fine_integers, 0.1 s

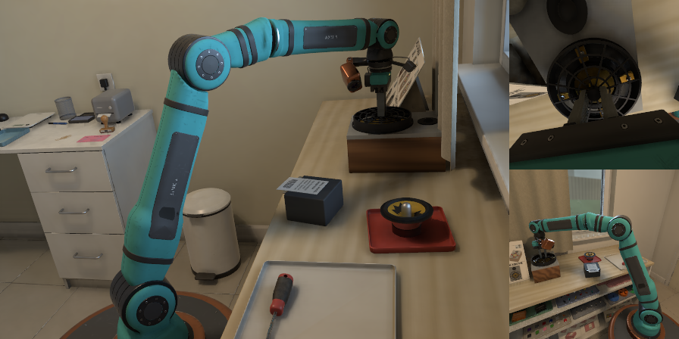R 602 601 161, 0 0 -100, -3 -100 0, 22. Camera 740 -870 641, -33 86 -39, 94 30 -13
60227,60052,16072,31412,-503,-45,2250

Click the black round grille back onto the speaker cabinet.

60274,60092,16182,31400,-502,-63,6250
